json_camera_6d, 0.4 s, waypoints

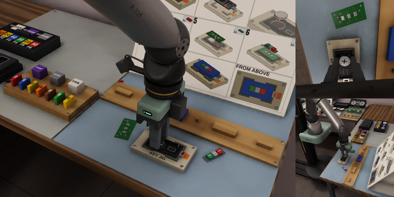R 23 81 681, -3 79 61, 48 -52 70, 23. Camera 510, 3 -79 -61
{"arm": {"position": [0.023, 0.081, 0.681], "rotation": [-0.875, -0.318, 0.365, 0.483, -0.520, 0.704], "gripper": 0.023}}

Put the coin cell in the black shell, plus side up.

{"arm": {"position": [0.023, 0.081, 0.680], "rotation": [-0.871, -0.323, 0.371, 0.491, -0.517, 0.701], "gripper": 0.038}}
